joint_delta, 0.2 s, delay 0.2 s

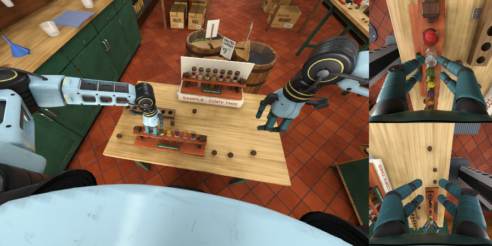R joints 119 63 -113 126 -78 85 61, 384 -221 312, 0 0 -100, -100 2 0, 30, tips 19 -23 131, 19 23 131, -19 23 131, -19 -23 131. L joints 87 52 -112 115 -101 69 64, 390 192 130, -4 0 -100, 100 -2 -4, 19, tips 19 19 131, 19 -17 132, -19 -27 131, -19 26 131. Torso joints 802. Base. Head 9 59. Camera 120 10 686, 50 8 -86, 16 -99 0

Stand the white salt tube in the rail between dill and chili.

R500500500500500500500499t500500500i500500500m500499499r500500499 L501502500502499500500507t500505500i500496500m500495500r500505500 B500500500 E501500
